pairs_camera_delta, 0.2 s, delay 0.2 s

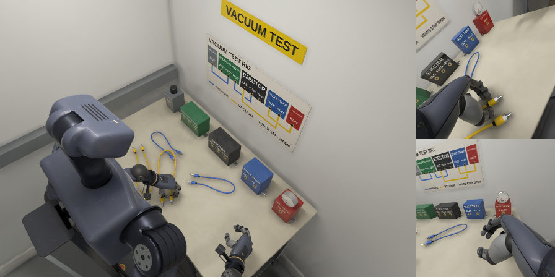R 95 366 1122, -32 -12 94, 84 -49 22, 26, tips 15 26 125, 24 67 125, 6 68 125, -10 40 66, -21 39 60. L -175 263 1334, 1 66 75, -98 17 -14, 26, tips 15 -26 125, 24 -67 125, 6 -68 125, -10 -40 66, -21 -39 60. Base. Camera 1246, 1 -61 -79

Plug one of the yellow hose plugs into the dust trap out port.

R: position x=+0 y=+0 z=+0 grip=-1 thumb thumb_x=+0 thumb_y=+0 thumb_z=+0 index index_x=+0 index_y=+0 index_z=+0 middle middle_x=+0 middle_y=-1 middle_z=+0 little little_x=+0 little_y=+0 little_z=+0 | L: position x=+0 y=+8 z=+10 rotation rx=+0.7 ry=-0.1 rz=+0.3 thumb thumb_x=+0 thumb_y=+0 thumb_z=+0 index index_x=+0 index_y=+0 index_z=+0 middle middle_x=+0 middle_y=+0 middle_z=+0 little little_x=+0 little_y=+0 little_z=+0 | base forward=+0 left=+0 turn_left=+0.0
